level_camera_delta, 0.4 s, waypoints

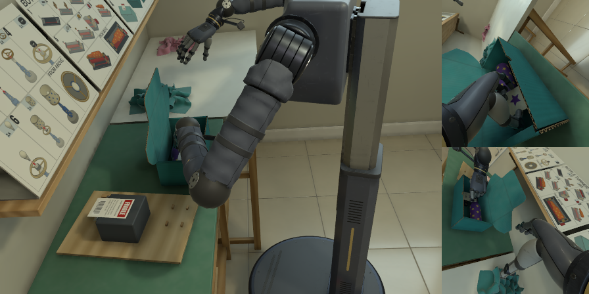R -154 627 1465, -40 91 -5, -58 -30 -76, 96, tips 15 -12 123, 21 106 124, 4 106 125, -13 107 122, -28 104 102. L -194 837 1121, -29 96 1, -5 0 -100, 34, tips 15 -14 111, 16 -80 112, 6 -45 62, -10 -43 56, -22 -41 51. Base. Camera 881, -5 58 82, 100 9 0

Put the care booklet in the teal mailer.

R500500500 L500500500500500500507t500506509i500495510m500501504r500501502l500500501 B500500500
